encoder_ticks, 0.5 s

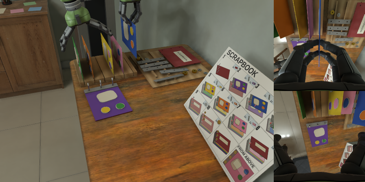R joints 12 1 72 41 78 -153 -21, 545 -247 244, 2 21 -98, 19 96 21, 126, tips 18 -101 127, 18 102 129, -18 101 130, -18 -100 130. L joints -28 7 78 31 68 -157 -2, 506 -28 285, -1 0 -100, 14 99 0, 0, tips 18 5 146, 18 -6 146, -18 -5 146, -18 6 146. Torso joints 746. Base. Camera 1434 -484 654, -71 38 -59, 47 88 0
2189,2060,2866,2517,2935,303,1807,126,18,-101,127,18,102,129,-18,101,130,-18,-100,130,1730,2124,2938,2402,2826,257,2027,0,18,5,146,18,-6,146,-18,-5,146,-18,6,146,746,0,0,2048

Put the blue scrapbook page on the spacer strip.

2189,2054,2969,2416,3095,304,1827,126,18,-101,126,18,102,128,-18,102,128,-18,-102,128,1817,2343,2874,2273,2918,295,1983,1,18,-21,129,18,31,120,-18,33,118,-18,-30,120,746,0,0,2048
